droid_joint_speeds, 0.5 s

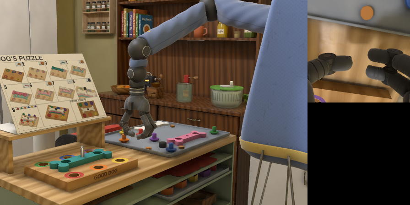R joints 106 25 -121 108 -63 6 -13, 711 -76 952, 0 1 -100, -100 -7 0, 21, tips 0 -21 156, 15 23 158, -15 22 158. Torso joints 767. Base. Camera -244 1116 1338, 58 -80 -15, -81 -59 1

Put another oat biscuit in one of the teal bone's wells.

[0.01, 0.20, -0.11, 0.07, 0.04, -0.09, -0.22, 0.79, 0.000, 0.000, 0.000, 0.000, 0.000, 0.000, 0.000, 0.000, 0.000, 0.001, 0.000, 0.000, 0.000]
